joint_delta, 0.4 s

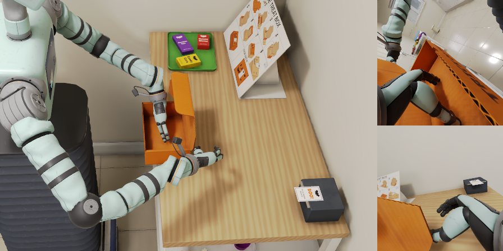R joints 35 52 -45 93 70 -19 71, 557 -154 976, 15 86 -50, 99 -17 0, 43, tips 13 12 105, 18 67 105, 3 67 105. L joints 31 26 -42 99 70 -74 -19, 430 29 872, 24 2 -97, -9 100 0, 81, tips 13 10 103, 17 -88 105, 3 -89 105. Torso joints 330. Base. Camera 330 -1157 2190, 11 67 -73, 99 -9 6

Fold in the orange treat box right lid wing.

R386476589619359424609501t500500500i500500500m500500500 L496495497482493511489500t500500501i500499500m500500500 B500500500
